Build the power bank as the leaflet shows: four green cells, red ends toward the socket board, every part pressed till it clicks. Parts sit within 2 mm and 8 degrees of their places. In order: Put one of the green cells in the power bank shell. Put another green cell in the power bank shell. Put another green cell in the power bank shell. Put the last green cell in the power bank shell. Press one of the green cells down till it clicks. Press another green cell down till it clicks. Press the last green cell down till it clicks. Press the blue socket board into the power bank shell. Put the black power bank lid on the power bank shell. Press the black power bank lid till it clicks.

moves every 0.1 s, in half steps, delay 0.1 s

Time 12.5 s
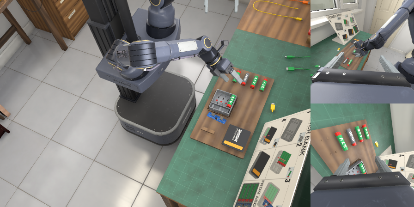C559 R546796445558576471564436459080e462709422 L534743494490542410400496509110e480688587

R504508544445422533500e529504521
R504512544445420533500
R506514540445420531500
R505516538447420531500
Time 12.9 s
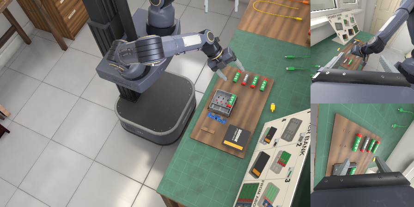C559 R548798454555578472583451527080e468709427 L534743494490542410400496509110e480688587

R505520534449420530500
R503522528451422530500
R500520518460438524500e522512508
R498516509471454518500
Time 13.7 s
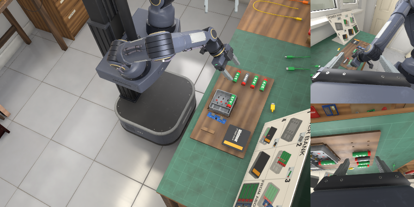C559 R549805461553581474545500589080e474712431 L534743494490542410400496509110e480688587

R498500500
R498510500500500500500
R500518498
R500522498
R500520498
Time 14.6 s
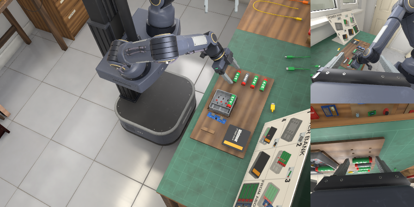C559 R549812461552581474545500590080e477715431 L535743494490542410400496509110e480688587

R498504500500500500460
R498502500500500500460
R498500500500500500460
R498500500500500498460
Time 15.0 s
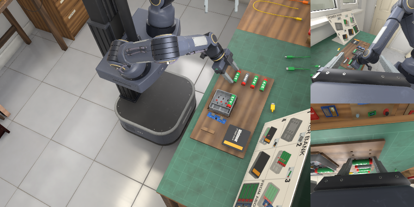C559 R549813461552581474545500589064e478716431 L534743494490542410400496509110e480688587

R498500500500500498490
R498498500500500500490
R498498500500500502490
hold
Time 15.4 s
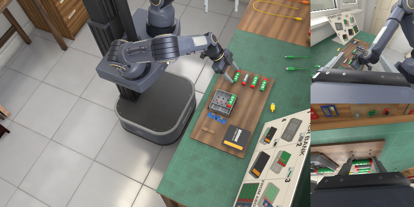C559 R549813461552581473545500589064e478716431 L535743494490542410400496509110e480688587

hold
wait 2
R497478496
R496454491504506497500
R490440480522534488500
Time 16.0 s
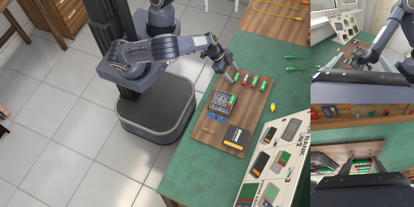C559 R549812461552581473545501589064e478715431 L535743494490542410400496509110e480688587

R486444470540564476500
R483454465550578472500e454482472
R482464461553582469500
R482474459555582469500
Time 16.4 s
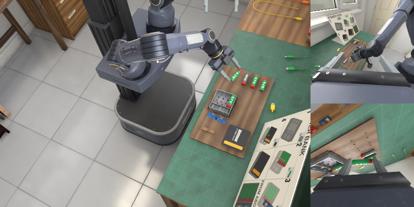C559 R547801455553580473572473564064e468709428 L534743494490542410400496509110e480688587

R482480459555580469500
R482484461553578471500
R482488459553580469500
R482492461555580469500
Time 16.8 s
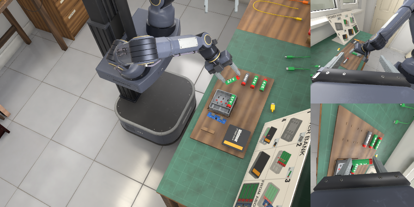C559 R543796447555579473582443499064e459707423 L534743494490542410400496509110e480688587

R482496461555580469500
R483496463555580469500e471504479
R483500463557580469500
R483504465555578469500
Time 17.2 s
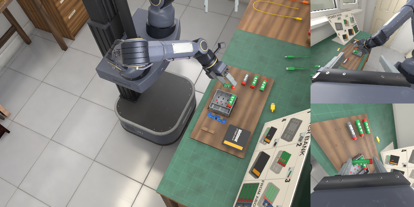C559 R540795438556578471542444429064e451706419 L534743494490542410400496509110e480688587

R485506466557580469500
R486512472557580469500
R487516476555574469500e489518474
R491516483546562473500
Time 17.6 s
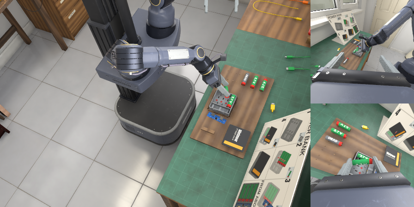C559 R537797431557577471490471405064e448707416 L534743494490542410400496509110e480688587

R496512491533544481500
R498508498518526490500
hold
hold
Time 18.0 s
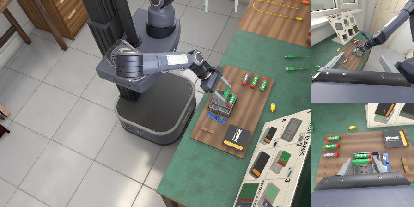C559 R536800429558576470455499411064e448711412 L534743494490542410400496509110e480688587

hold
R501506496
R506514491
R504518491502498498500
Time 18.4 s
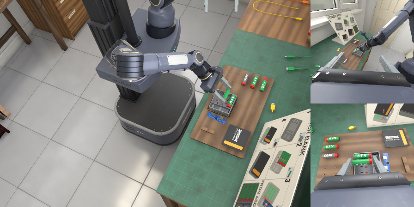C559 R537801428558576470455499411064e448711412 L534743494490542410400496509110e480688587

R503518495
R500518498
R500518500
R498514500
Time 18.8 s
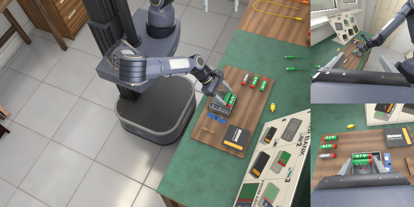C559 R538805427559575471456501410064e450714410 L534743494490542410400496509110e480688587

R498510500500500500510
R498504500500500500508
R498500502
hold
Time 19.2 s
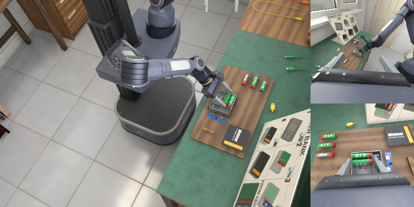C559 R537807427559575471456501410072e451716409 L534743494490542410400496509110e480688587

hold
hold
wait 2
R505478503500500500508
R514456511
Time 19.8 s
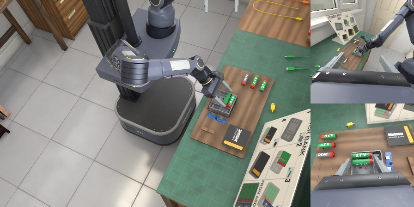C559 R538806428559576471456501410072e451715410 L534743494490542410400496509110e480688587

R541446531497500496500
R566454548497500494500
R585470561497502493500e574524522
R590484564497502493500
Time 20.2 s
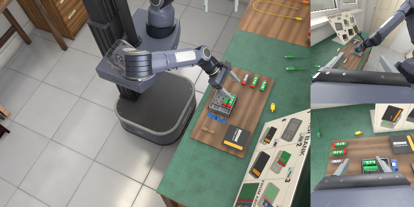C559 R548797435561574470455500410080e455713414 L534743494491542410400496509110e480688587

R590502564497500493500
R585512561496500491500
R566524548496500491500
R541524531497500493500
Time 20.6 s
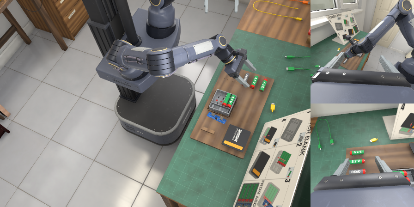C559 R567799448564570468455501411080e474721420 L535743494491542410400496509110e480688587

R519516515
hold
hold
hold
hold
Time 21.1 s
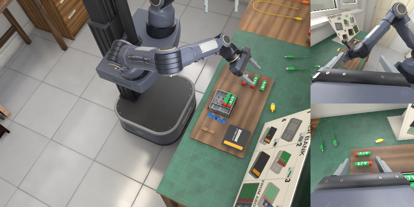C559 R571802450566568467455500411080e480725424 L534743494490542410400496509110e479688587

R502510498
R503520495
R503524495498500500500
R502522498
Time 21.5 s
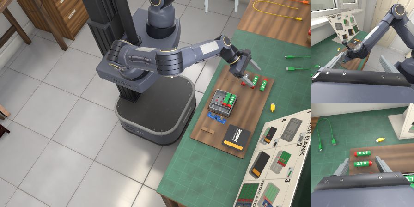C559 R571805450566568467455500411080e481727424 L535743494490542410400496509110e479688587

R500522500
R498520500
R498512500
R498508500500500500460
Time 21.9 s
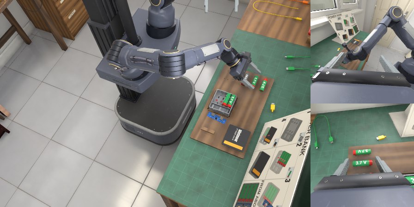C559 R572809450566568466455500411080e483730424 L535743494490542410400496509110e479688587

R498504500500500500460
R498502500500500500460
hold
R498498498500500500460
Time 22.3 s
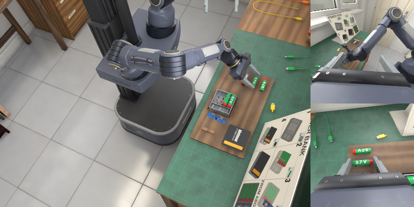C559 R572810450566568466455500411064e483730424 L534743494490542410400496509110e479688587

R498498498500500500490
R498498500500500500490
R498498500500500500490
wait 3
R493482497
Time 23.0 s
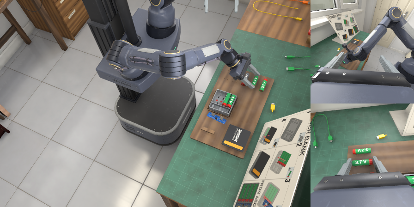C559 R572810450565568467455500411064e483730424 L535743494490542410400496509110e480688587

R484464493
R460452483
R437454471502500502500
R424462464503500504500e430456465
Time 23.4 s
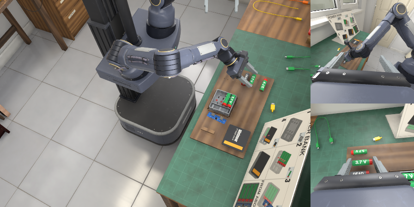C559 R566803447566568467455500411064e479725422 L535743494490542410400496509110e479688587

R417474461
R417486461501500504500
R415494460503500506500
R415500460503500506500
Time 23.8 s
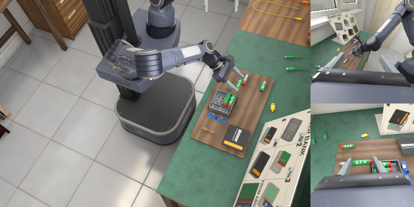C559 R549798439564570468455500411064e464716416 L534743494490542410400496509110e480688587

R417504461
R435510470501500504500
R453512481501500506500
R475508489
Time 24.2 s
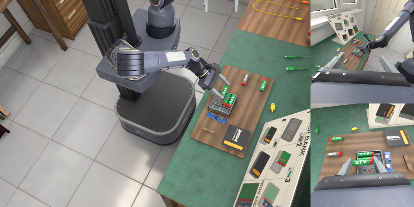C559 R534800432562572469455500411064e449710413 L534743494490542410400496509110e480688587

R491502496
R498500500
hold
R498500500
R501510496
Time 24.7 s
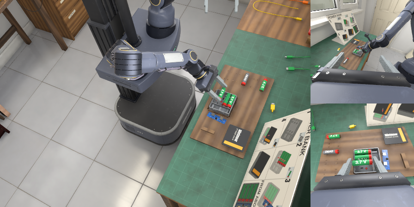C559 R532801431561573469455500411064e447709413 L534743494490542410400496509110e480688587

R502522491502500498500
R503526493
R500520498
R500514500
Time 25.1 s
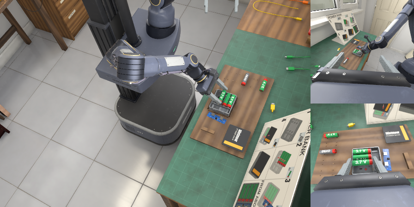C559 R533805430562573470455501411064e449712411 L534743494490542410400496509110e480688587

R498510500500500500510
R498506500500500500508
R498500502
hold
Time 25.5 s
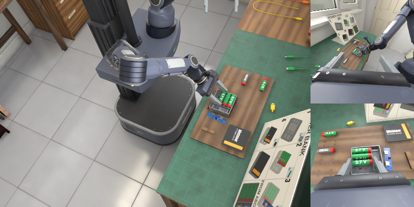C559 R533807430561573470455501411074e450714410 L534743494490542410400496509110e480688587

hold
hold
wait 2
R504478501498498500508
R511458506493492503500e489476518
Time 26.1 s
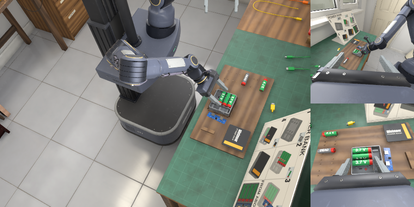C559 R533807430561573470455501411072e450714410 L534743494490542410400496509110e480688587

R527452513472468516500e499470529
R540460517454442527500e517474535
R551468519443428531500e529482533
R551478521441426532500e536494528
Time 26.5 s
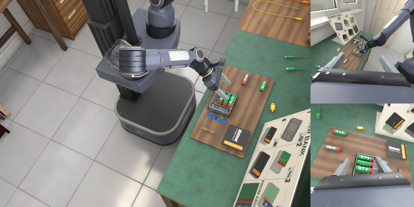C559 R540798432560574470484475405080e451709415 L534743494490542410400496509110e480688587

R551488523441424534500
R553492522443424533500
R556496524441422532500
R553500522441422532500
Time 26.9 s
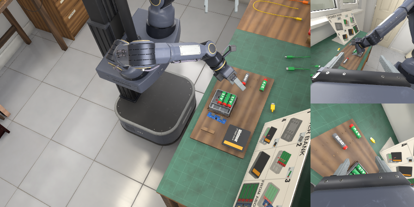C559 R551796437558576471542442430080e459708421 L534743494490542410400496509110e480688587

R551502521443424531500
R553504520445422531500
R551508523445420531500e547530511
R549510521445420531500e545532512
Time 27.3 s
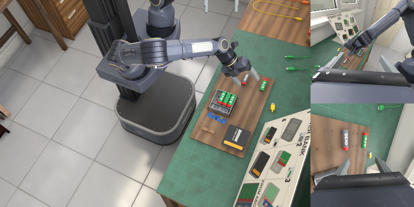C559 R563797441556578472579439491080e469712425 L534743494490542410400496509110e480688587

R547514519443420531500e543532514
R542516518445420531500
R538520517447418531500
R533520514448420528500
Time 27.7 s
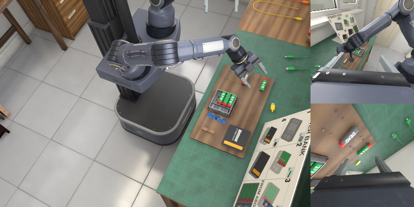C559 R573800445554580473576469557080e478719428 L535743494490542410400496509110e480688587

R520520508458436523500
R511516504469452518500
R502508502483474509500
hold
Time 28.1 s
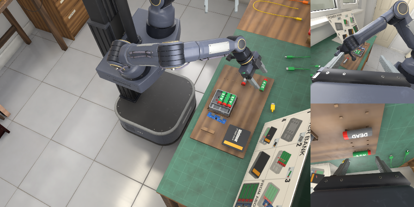C559 R577805447552581473547499588080e483723430 L535743494490542410400496509110e479688587

hold
hold
R500510498
R501520496
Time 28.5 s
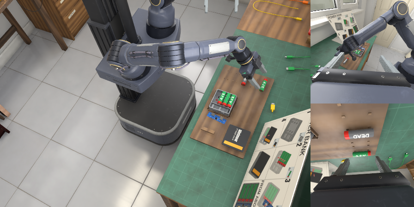C559 R577805447553581473545500589080e483724430 L534743494490542410400496509110e479688587

R501524496
R500522498
R500520500
R498520500
